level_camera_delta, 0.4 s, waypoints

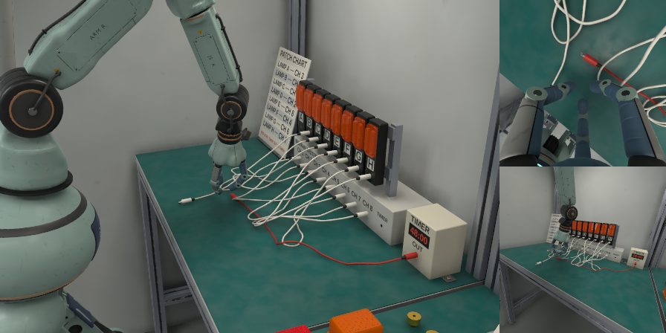R -80 619 1308, -13 97 22, 48 26 -84, 27, tips 0 -21 147, 19 10 147, -18 11 147. Base. Camera 681, -1 40 92, 100 2 0

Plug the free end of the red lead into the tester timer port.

R528507509512498506501t500500500i501500500m499501500 B500500500
